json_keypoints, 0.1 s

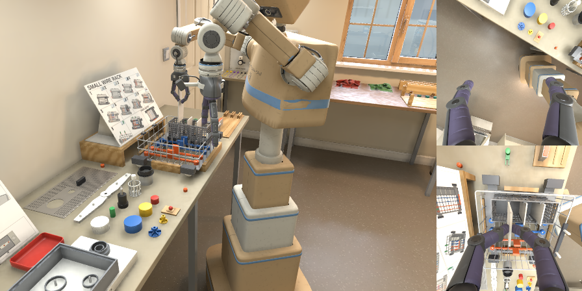R 363 -334 241, -1 0 -100, -87 49 1, 0, tips 0 -6 145, 0 9 146. L 370 421 397, 0 0 -100, 0 -100 0, 126, tips 0 75 146, 0 -74 147. Base. Camera 529 1186 725, -21 -88 -43, -98 22 3
{"right": {"points": [364.0, -333.8, 360.6, 371.8, -338.9, 240.5, 354.4, -329.1, 240.6], "thumb": [0.0, -6.3, 145.4], "index": [0.0, 8.9, 146.4]}, "left": {"points": [370.1, 421.5, 517.1, 369.8, 348.4, 397.1, 369.8, 494.5, 397.1], "thumb": [0.0, 74.5, 146.0], "index": [0.0, -74.1, 146.5]}, "base": [0.0, 0.0, 0.000]}

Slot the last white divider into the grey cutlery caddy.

{"right": {"points": [364.1, -333.9, 356.1, 371.9, -339.1, 236.1, 354.4, -329.3, 236.2], "thumb": [0.0, 2.8, 141.1], "index": [0.0, -6.2, 139.0]}, "left": {"points": [370.1, 421.6, 517.0, 369.8, 348.5, 397.0, 369.8, 494.6, 396.9]}, "base": [0.1, 0.1, 0.001]}
